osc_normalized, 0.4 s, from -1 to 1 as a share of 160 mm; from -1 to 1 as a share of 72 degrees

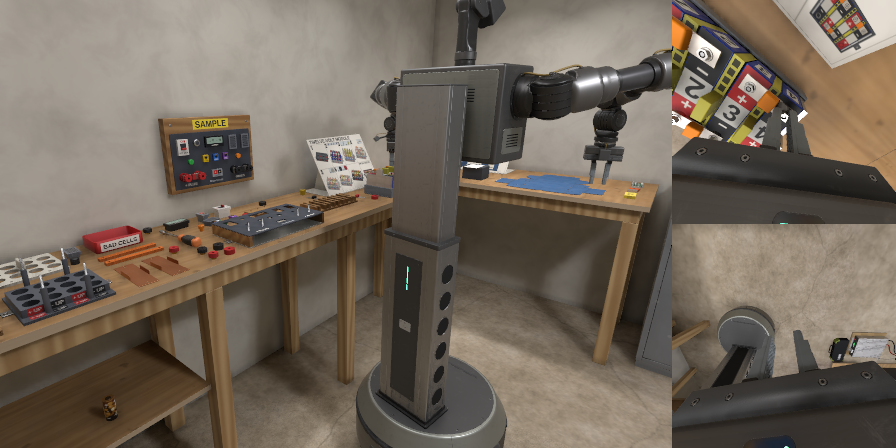R 500 -290 1031, 0 0 -100, 38 -92 0, 27. L 512 671 975, -1 0 -100, 81 58 -1, 9. Base. Camera -1126 -727 1321, 63 71 -30, 75 -67 0

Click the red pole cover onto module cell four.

[0.000, 0.000, 0.000, 0.000, 0.000, 0.000, 0.51, 0.000, 0.000, -0.002, -0.002, -0.008, -0.665, 1.00, 0.000, 0.000, 0.000]
